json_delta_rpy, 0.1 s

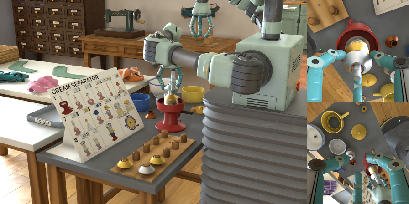R 438 -410 382, 0 0 -100, -47 88 0, 39, tips 0 -28 146, 24 14 146, -24 14 146. L 468 -151 181, 0 0 -100, 99 13 0, 54, tips 0 34 147, 31 -18 147, -31 -18 147. Base. Camera -263 1374 675, 45 -84 -32, -88 -47 0

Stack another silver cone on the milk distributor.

{"left": {"position": {"x": 0.0, "y": 0.5, "z": -5.6}, "grip": 0.28}}
